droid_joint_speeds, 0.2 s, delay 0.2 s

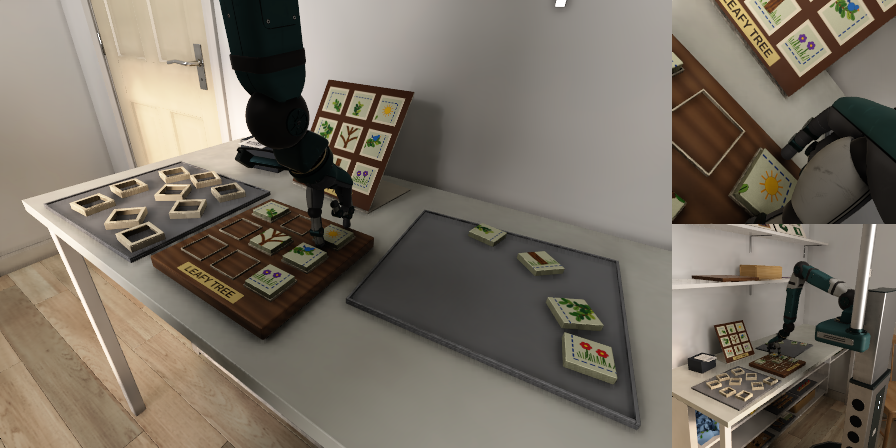R joints 2 60 113 -30 -10, 564 -12 42, 0 -10 -99, 100 10 -1, 43, tips 14 7 125, 15 85 125, 7 44 69. Torso joints 782. Camera 172 -353 351, 66 57 -50, 66 -75 2

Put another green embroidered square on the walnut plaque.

[0.23, -0.14, -0.17, 0.32, 0.19, 0.57, 0.000, 0.000, 0.000, 0.000, 0.000, 0.000, 0.000, 0.000, 0.007, 0.000]
